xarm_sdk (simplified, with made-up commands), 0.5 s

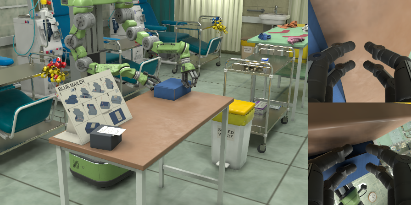R 506 53 38, 62 64 -45, -56 76 32, 20, tips 19 -18 146, 18 18 146, -18 18 147, -18 -13 145. L 761 74 74, 38 -15 -92, 93 1 38, 14, tips 18 15 146, 18 -15 147, -18 -15 146, -18 15 147. Base. Camera 2084 -2027 794, -58 75 -32, 79 61 0
right.set_servo_cartesian([506.4, 52.7, 37.8, 145.1, 56.4, -173.8])
right.set_gripper_position(134)
right.move_thumb(18.8, -18.2, 146.1)
right.move_index(18.4, 17.7, 146.2)
right.move_middle(-18.4, 18.0, 146.7)
right.move_ring(-18.4, -13.5, 145.4)
left.set_servo_cartesian([760.5, 74.2, 73.7, 157.5, 7.9, 87.3])
left.set_gripper_position(93)
left.move_thumb(18.4, 14.7, 146.3)
left.move_index(18.4, -15.0, 146.7)
left.move_middle(-18.4, -14.9, 146.4)
left.move_ring(-18.4, 14.7, 146.6)
base.move(0.0, 0.0, 0.0)

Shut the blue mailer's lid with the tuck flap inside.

right.set_servo_cartesian([511.8, 48.9, 56.4, 145.7, 57.0, -173.0])
right.set_gripper_position(137)
right.move_thumb(18.8, -18.1, 146.1)
right.move_index(18.4, 18.1, 146.1)
right.move_ring(-18.4, -28.8, 149.6)
left.set_servo_cartesian([759.7, 73.7, 73.5, 157.6, 7.9, 87.3])
left.set_gripper_position(94)
left.move_thumb(18.4, 14.3, 146.2)
left.move_index(18.4, -15.3, 146.7)
left.move_middle(-18.4, -15.2, 146.4)
left.move_ring(-18.4, 14.7, 146.7)
base.move(0.1, -0.1, 0.0)
